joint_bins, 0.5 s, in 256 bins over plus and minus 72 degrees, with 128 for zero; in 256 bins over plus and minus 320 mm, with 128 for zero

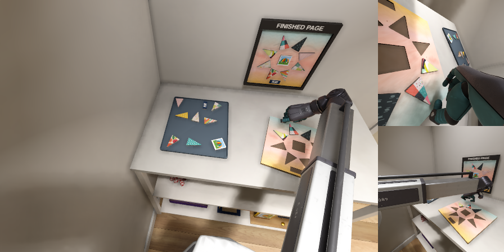R joints 5 86 275 37 -94 -136, 790 47 44, 32 14 -94, -55 83 -6, 17, tips 17 23 105, 17 74 105, 6 36 86, -8 31 78, -18 32 70. Torso joints 657. Base. Camera 21 206 770, 55 29 -78, 48 -88 0

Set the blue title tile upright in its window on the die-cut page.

108 128 118 127 146 149 46 128 127 128 128 129 128 128 129 129 128 128 129 128 128 129 128 128 128 128
